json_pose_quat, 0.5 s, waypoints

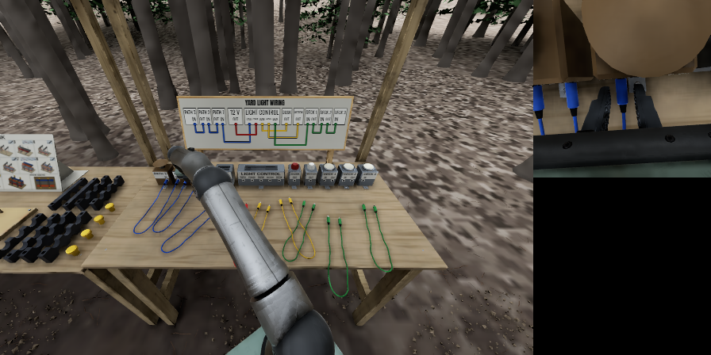R 813 4 49, 31 -20 -93, -54 -84 0, 26. Head -33 39. Camera 5 104 665, 65 -42 -63, -54 -84 0
{"arm": {"position": [0.813, 0.004, 0.049], "rotation": [0.054, 0.942, -0.278, 0.182], "gripper": 0.026}, "head": [-0.572, 0.678]}

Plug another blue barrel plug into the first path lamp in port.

{"arm": {"position": [0.794, 0.004, 0.068], "rotation": [0.054, 0.939, -0.288, 0.180]}, "head": [-0.574, 0.678]}
